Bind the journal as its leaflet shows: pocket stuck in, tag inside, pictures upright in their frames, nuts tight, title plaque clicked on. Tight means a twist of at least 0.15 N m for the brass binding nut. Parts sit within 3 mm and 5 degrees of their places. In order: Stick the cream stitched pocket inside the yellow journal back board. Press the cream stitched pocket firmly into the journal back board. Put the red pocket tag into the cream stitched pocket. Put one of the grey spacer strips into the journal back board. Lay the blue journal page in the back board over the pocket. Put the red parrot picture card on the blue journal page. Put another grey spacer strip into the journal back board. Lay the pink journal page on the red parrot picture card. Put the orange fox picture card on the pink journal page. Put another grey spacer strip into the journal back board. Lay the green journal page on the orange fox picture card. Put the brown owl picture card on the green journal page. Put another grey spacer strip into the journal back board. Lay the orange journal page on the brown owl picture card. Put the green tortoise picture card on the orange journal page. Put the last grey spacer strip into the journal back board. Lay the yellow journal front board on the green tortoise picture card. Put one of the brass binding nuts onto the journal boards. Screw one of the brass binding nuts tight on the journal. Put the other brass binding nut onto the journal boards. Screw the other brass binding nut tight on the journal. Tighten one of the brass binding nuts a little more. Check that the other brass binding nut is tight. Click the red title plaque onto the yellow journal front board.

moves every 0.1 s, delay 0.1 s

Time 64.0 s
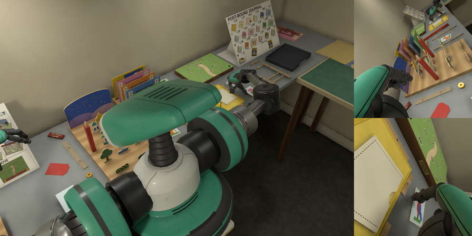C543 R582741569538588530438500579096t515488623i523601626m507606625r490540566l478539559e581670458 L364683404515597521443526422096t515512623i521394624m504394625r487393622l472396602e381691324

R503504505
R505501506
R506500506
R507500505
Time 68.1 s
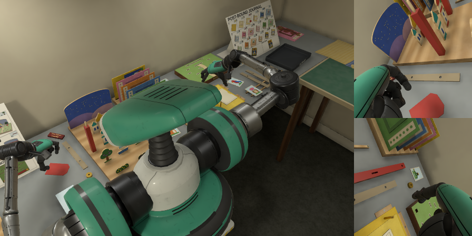C543 R543711543509596526407499536096t515488623i524605625m507606625r490540566l478539559e590650447 L377725431502600504484504401039t515490614i515416616m506456575r490460567l479461560e388705328

R453478468494482506500 L508524517497492502500r500500499
R453478467494482506500 L504514509498495501500
R452478467493482506500 L501506503
R452478468493482506500 L501502501
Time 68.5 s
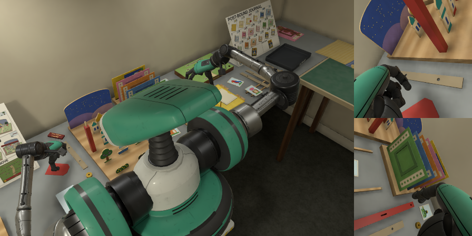C543 R523703529496598519401494512096t515488623i524605625m507606625r490540566l478539559e590651447 L379734436501600500493500400039t515490615i515416616m506456575r490460566l478461560e391709334

R452479468493483505500 L501500500500500501500
R453479469494483505500
R453479469494482505500
R453479469494482505500
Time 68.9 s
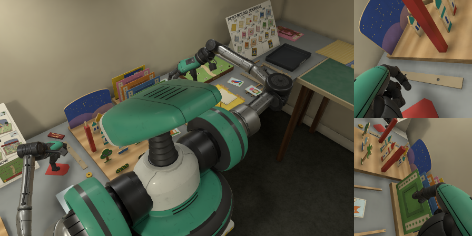C543 R504694516486599508402487488096t515488623i524605625m507606625r490540566l478539559e586656453 L380734437500600500493500400039t515490615i515416616m506456575r490460566l478461560e391709334

R453479469494483505500 L499500500
R454480469494483505500
R458481472494485505500
R465485477495487504500
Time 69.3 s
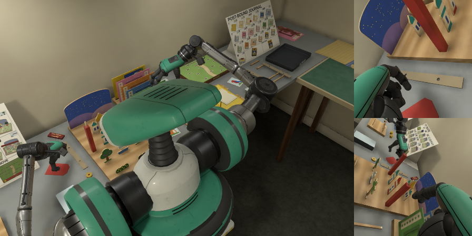C543 R484686503479598496408479466096t515488623i524605625m507606625r490540566l478539559e576667462 L379734437500600500493500400039t515490615i515416616m506456575r490460566l478461560e391709334

R476489484496491503500
R486494491498495502500
R495497496499498501500
R499499499
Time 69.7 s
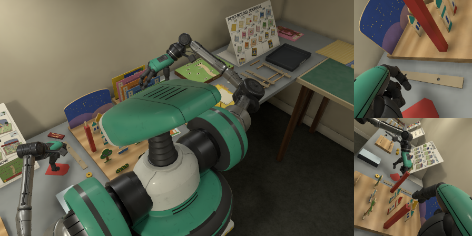C543 R476683497477597489413474457096t515488623i524605625m507606625r490540566l478539559e566672467 L379734437500600500493500400039t515490615i515416616m506456575r490460566l478461560e391709334

hold
hold
L498506499
L495512498
L494519498
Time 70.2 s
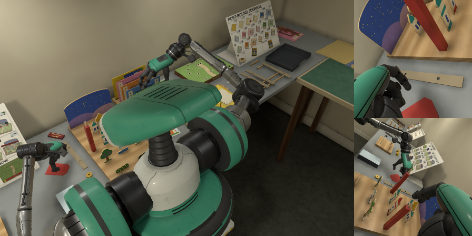C543 R475682497476597488414474457096t515488623i524605625m507606625r490540566l478539559e566672468 L379736436500600500493500400039t515490615i515416616m506456575r490460566l478461560e391709334

L494522499
L497520499
L499515499
L500509500
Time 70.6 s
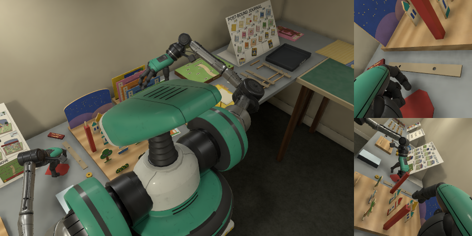C543 R475682497476597488414474457096t515488623i524605625m507606625r490540566l478539559e566672468 L377744436500600500493500400039t515490615i515416616m506456575r490460566l478461560e393711333

L500506500
L500504500
hold
hold
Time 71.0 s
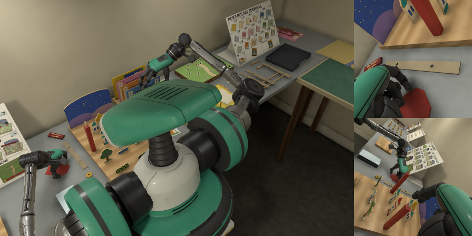C543 R475682497476597489414474457096t515488623i524605625m507606625r490540566l478539559e566672468 L377746436500600500493500400039t515490615i515416616m506456575r490460566l478461560e393711332

L500506500t501494492i500506492
L500510500t502489492i501511492
L501509499t500497500i500503500m500500499l501500499
L501505499t500496501i501505501m500500497r500499498l501500497
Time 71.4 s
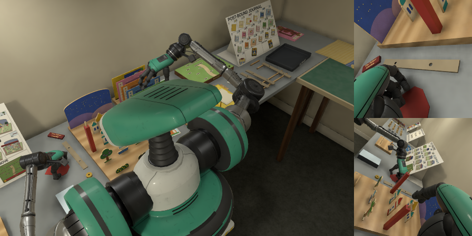C543 R475682497476597489414474457096t515488623i524605625m507606625r490540566l478539559e566672468 L377748436500600500493500400033t516486609i515419609m506456575r490460566l478461560e394712332

Li501506501r500500497
L500507499t500497500i501505500m500500497r500500497l500500497
Lm500500497r500500497l500500498
Lm500500497l500499498
hold
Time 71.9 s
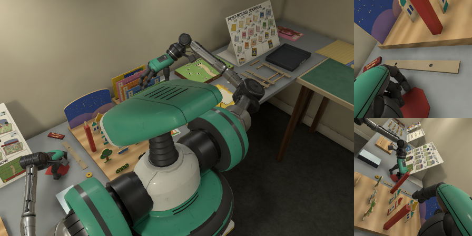C543 R476682497476596489414474457096t515488623i524605625m507606625r490540566l478539559e566672468 L377747436499600501493501400033t515486610i515420611m506456570r490460562l479461556e394712332

L500506499m500500498r500499499
L500505499
L500501499
L501495498
L505484498499499499500
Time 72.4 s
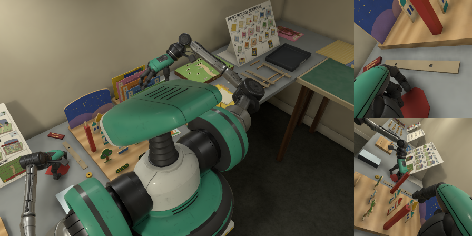C543 R475682497476596488414474457096t515488623i524605625m507606625r490540566l478539559e566672468 L377747436499600500493500400033t515486611i515420612m506456568r490459561l479460555e394712332

L510472499500497499500
L517462499500494499500t500498499i500501499r500499499l500500499
L525456499500492499500t501502497i500497497m500500507r500501505l500501505
L524461499500492499500t501499496i500499496
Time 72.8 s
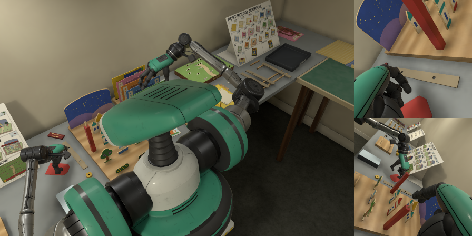C543 R475682497476597488414474457096t515488623i524605625m507606625r490540566l478539559e566672468 L382736436501600500499500400027t515483610i516425611m506456568r490459560l479460555e393710332

L513479499i500501497
Lt500497499i500503499
L500500500t500498499
Lt500496499i500504499m500500498r500500499l501500498
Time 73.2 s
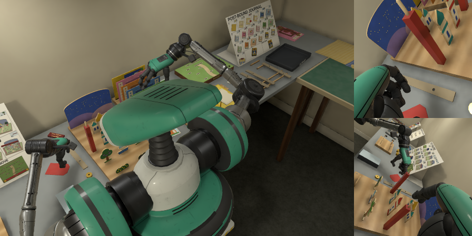C543 R475682497476597488414474457096t515488623i524605625m507606625r490540566l478539559e566672468 L387728435501600500505500400026t516481607i516425608m506456574r490460566l478461560e392710333

L500500500t500501500i500498500m499500500r500500501l501500500
L497503500500501500500t499508505i499492505m500500501r500500501
L492508500500503500500t499511508i499492507m500500501l500500501
L486516501500505501500t499508507i499493507
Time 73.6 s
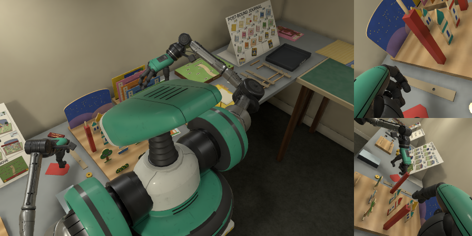C543 R475682497476596488414474457096t515488623i524605625m507606625r490540566l478539559e566672468 L386729435501600500504500400031t516484609i516421611m506456574r490460566l479461560e392710333

L481523501500507501500
L481523501500507501500t499501501
L485518501500505501500t500500501
L492510501500503500500
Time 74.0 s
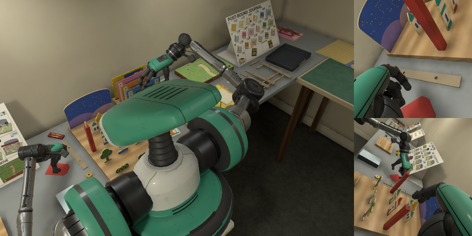C543 R475682497476597488414474457096t515488623i524605625m507606625r490540566l478539559e566672468 L379737436500600500495500400039t515490614i515416616m506456574r490460566l479461560e392710333

L497504500
hold
hold
L499506500
L499512500
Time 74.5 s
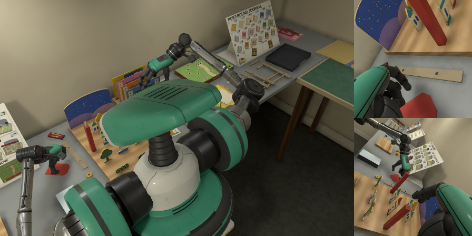C543 R475682497476597488414474457096t515488623i524605625m507606625r490540566l478539559e566672468 L378739436501600500493500400039t515490615i515416616m506456574r490460566l479461560e392710333

L499517500
L499517500
L500514500
L500508500
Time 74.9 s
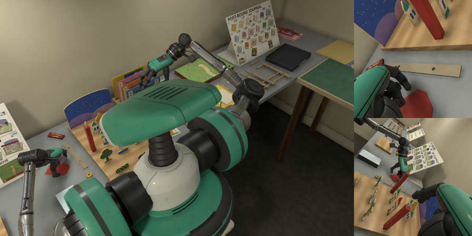C543 R475682497476597488414474457096t515488623i524605625m507606625r490540566l478539559e566672468 L377745436501600500493500400039t515490615i515416616m506456574r490460566l479461560e393711333

L500503500
hold
hold
L500507499t500497496i500503496
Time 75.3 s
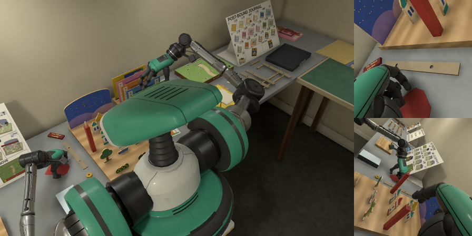C543 R475682497476596489414474457096t515488623i524605625m507606625r490540566l478539559e566672468 L377746436500600500493500400039t515490615i515416616m506456574r490460566l479461560e394711333

L500511499t501491492i501508492
Lt500495499i500501500
L500507501t500496500i500503500m500500498r500500498l500500498
L500506500500500500500t500494500i501508500m500500497r500500497
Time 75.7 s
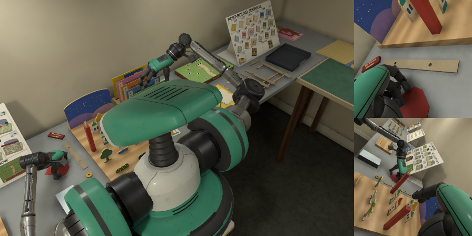C543 R475682496476596489414474457096t515488623i524605625m507606625r490540566l478539559e566672468 L377748436500600500493500400033t516486610i515419611m506456574r490460566l479461560e394712332

Lt500492499i501508498m500500497l501500497
Lt500491499m500500497r500500497
Lm500500497r500500497l501499497
Lm500500497r500500497
L500506500
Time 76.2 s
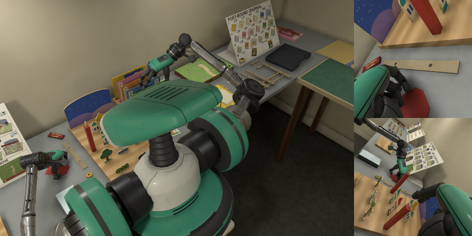C543 R476682497476596489414474457096t515488623i524605625m507606625r490540566l478539559e566672468 L377747436500600501493500400034t516487610i515420611m506456569r491460562l479460556e394712332

L500505500m500500497r500500497l500500498
L500503499
L500502499m500500497r500499497l500500498
L500500499
L500499500m500499497l500499498
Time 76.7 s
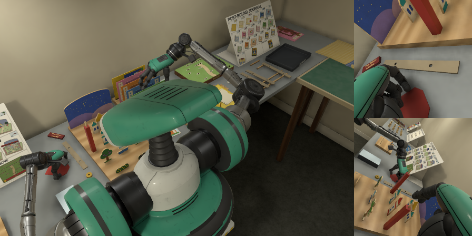C543 R475682497476596488414474457096t515488623i524605625m507606625r490540566l478539559e566672468 L377747436500600500493500400034t516487610i515420611m506456566r491460558l479460553e394712332

L500497500r499499499
L500494500
L500491500
L500490500r500498499l500499500
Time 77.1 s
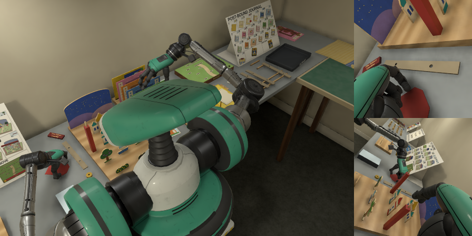C543 R475682497476597488414474457096t515488623i524605625m507606625r490540566l478539559e566672468 L377746436500600500493500400034t515487611i515420612m506455563r490459557l479459551e394712332

L500492499
hold
hold
hold
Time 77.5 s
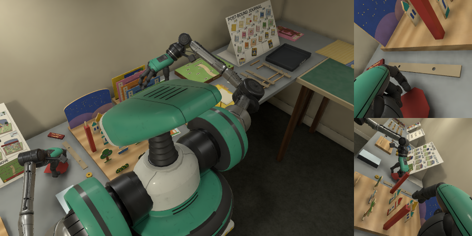C543 R475682497476597488414474457096t515488623i524605625m507606625r490540566l478539559e566672468 L377744436500600500493500400034t515487611i515420612m506455563r490457556l478458551e393711332

L501497500
L504494500500499500500
L509485500500497500500
L516476499500495499500
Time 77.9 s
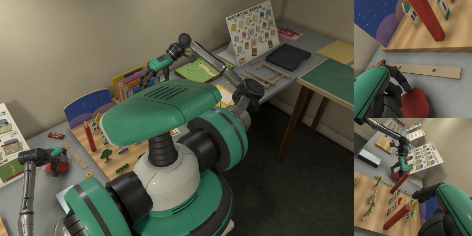C543 R475682497476597488414474457096t515488623i524605625m507606625r490540566l478539559e566672468 L378742436500600500494500400034t515487611i515420612m506455563r490457556l478458551e393711332

L523465498500492499500
L528457498500490499500
L531452498499489499500
L532451498499489499500
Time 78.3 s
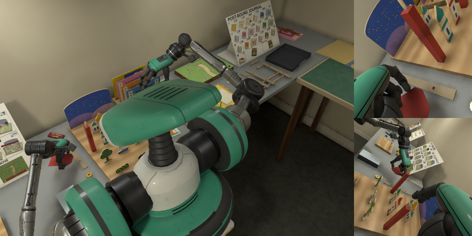C543 R475682497476597488414474457096t515488623i524605625m507606625r490540566l478539559e566672468 L388727435501600501506501400034t515487611i515420612m506455563r490457556l478458551e392710333

L533450498499489499500
L533450499499489499500
L534452500499490499500
L535455501499490499500
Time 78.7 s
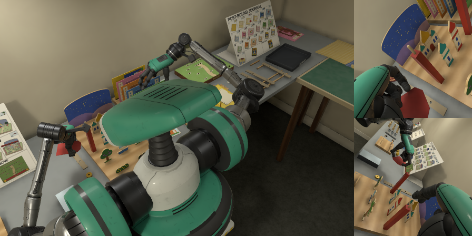C543 R475682497477597488414474457096t515488623i524605625m507606625r490540566l478539559e566672468 L401707435502600500522500402034t515487611i515420612m506455563r490457556l478458551e390707341

L538463505499489499500e495478538
L542471511499489499500e491468536
L546483517499489499500e492463536
L549492522500489498500e498463539
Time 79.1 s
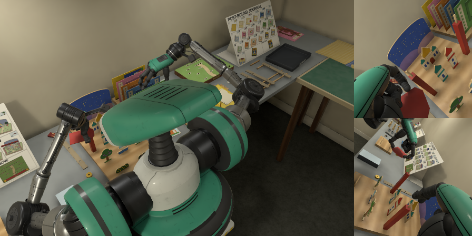C543 R475682497477597489414474457096t515488623i524605625m507606625r490540566l478539559e566672468 L417693438503600500537499407034t515487611i515420612m506455563r490457556l478458551e389699356

L550497526500489498500e505464542
L548497530500489499500e511461544
L542496535500489499500e516457543
L536495539500490499500e520455540
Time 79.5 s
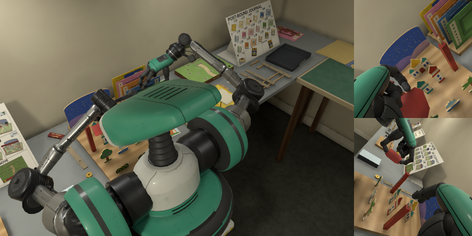C543 R475682497477597489414474457096t515488623i524605625m507606625r490540566l478539559e566672468 L436692449504600500551498414034t515487611i515420612m506455563r490457556l478458551e390683373

L529493543500490498500e523454536
L524491545500490498500e527454532
L518492540501491498500e526459524
L514493532501493499500e524471518
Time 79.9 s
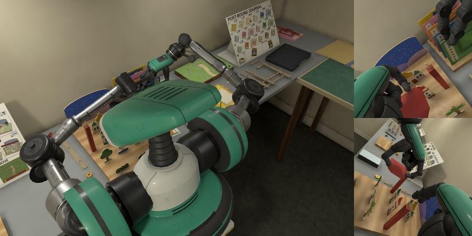C543 R475682497477597488414474457096t515488623i524605625m507606625r490540566l478539559e566672468 L448689466505600500563497422034t515487611i515420612m506455563r490457556l478458551e399665388

L509495520
L505497510501499499500
hold
hold
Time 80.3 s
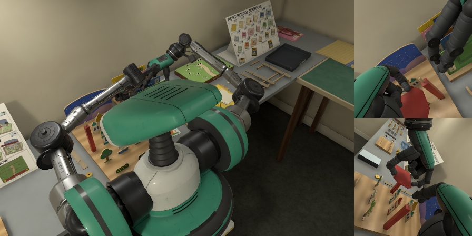C543 R475682497476597488414474457096t515488623i524605625m507606625r490540566l478539559e566672468 L451688474506600501567497426034t515487611i515420612m506455563r490457556l478458551e407657394

L500500500
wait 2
B500499500
B500496500
B500492500
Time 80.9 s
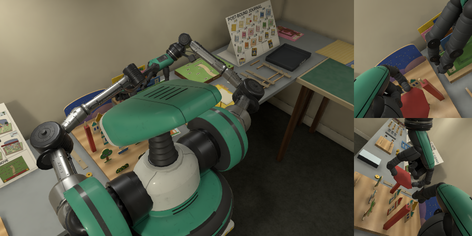C543 R475682497476597488414474457096t515488623i524605625m507606625r490540566l478539559e566672468 L451688474506600502567497425034t515487611i515420612m506455563r490457556l478458551e407657394

B499487500
B499483500
B499478500
B499474500
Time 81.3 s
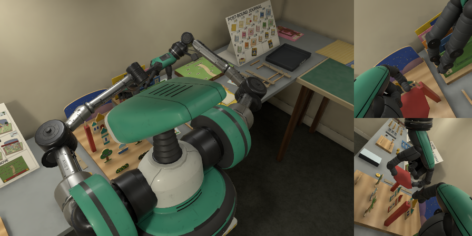C543 R479682500477597489414474457096t515488623i524605625m507606625r490540566l478539559e570672470 L455688477507600502567497425034t515487611i515420612m506455563r490457556l478458551e411657397

B498469500
B498466500
B498462500
B498458500
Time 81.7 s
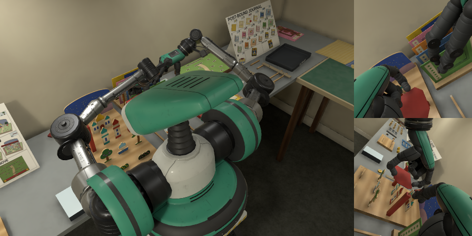C543 R488682507477597489414474457096t515488623i524605625m507606625r490540566l478539559e579672478 L464688484507600502567497425034t515487611i515420612m506455563r490457556l478458551e420657404

B498455500
B498452500
B497449500
B497446500
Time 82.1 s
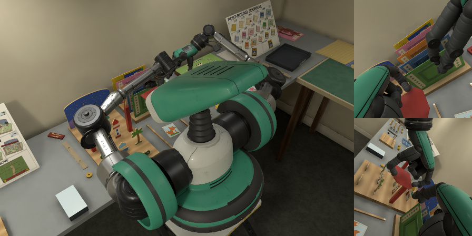C543 R503682518477597489414474457096t515488623i524605625m507606625r490540566l478539559e594672489 L478688495506600502566497425034t515487611i515420612m506455563r490457556l478458551e434657415

B497444500
B497442500
B497441500
B497440500
